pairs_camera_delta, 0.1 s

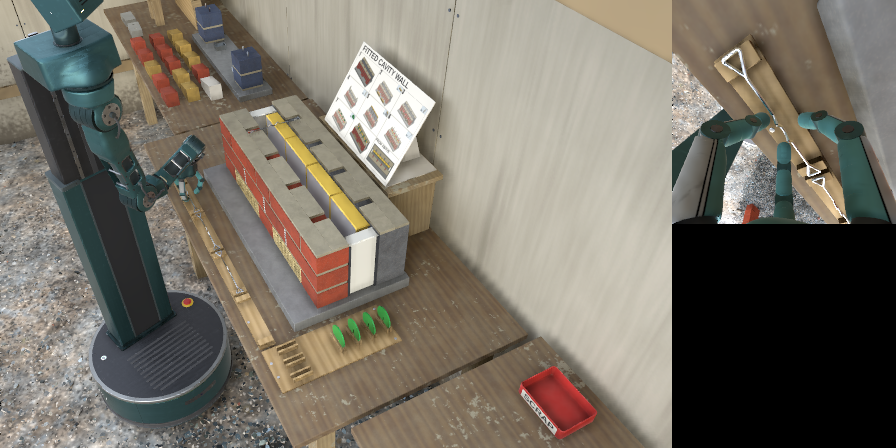R -535 -114 2246, -1 73 68, 84 37 -39, 39, tips 0 -28 153, 24 14 153, -24 14 153. Base. Camera 2245, 0 -73 -68

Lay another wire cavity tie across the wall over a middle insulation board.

position x=+0 y=+4 z=+4 rotation rx=+0.1 ry=+0.0 rz=-0.1 grip=-1 index index_x=+0 index_y=+0 index_z=-1 middle middle_x=+0 middle_y=+0 middle_z=+0 | base forward=+0 left=+0 turn_left=+0.0
